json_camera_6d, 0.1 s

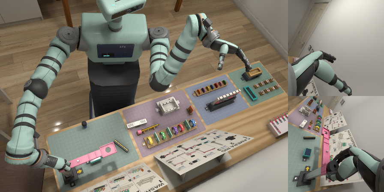R -332 278 848, -15 49 86, 97 25 3, 36, tips 13 15 105, 18 63 105, 3 64 105. L 294 -92 690, 6 93 -36, -99 1 -13, 81, tips 13 10 103, 18 -89 104, 3 -89 105. Base. Camera 1172, 14 -48 -87
{"right": {"position": [-0.332, 0.278, 0.848], "rotation": [0.196, -0.837, 0.510, 0.969, 0.246, 0.031], "gripper": 0.036, "thumb": [0.013, 0.015, 0.105], "index": [0.018, 0.063, 0.105], "middle": [0.003, 0.064, 0.105]}, "left": {"position": [0.294, -0.092, 0.690], "rotation": [0.113, -0.367, -0.923, -0.992, 0.011, -0.126], "gripper": 0.081, "thumb": [0.013, 0.010, 0.103], "index": [0.018, -0.089, 0.104], "middle": [0.003, -0.089, 0.105]}, "base": [0.000, 0.000, 0.000]}

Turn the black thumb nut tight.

{"right": {"position": [-0.333, 0.278, 0.848], "rotation": [0.303, -0.806, 0.508, 0.941, 0.338, -0.025], "gripper": 0.030, "thumb": [0.013, 0.018, 0.105], "index": [0.018, 0.061, 0.105], "middle": [0.003, 0.061, 0.105]}, "left": {"position": [0.294, -0.093, 0.691], "rotation": [0.113, -0.368, -0.923, -0.992, 0.011, -0.126], "gripper": 0.081, "thumb": [0.013, 0.010, 0.103], "index": [0.018, -0.089, 0.104], "middle": [0.003, -0.089, 0.105]}, "base": [0.000, 0.000, 0.000]}
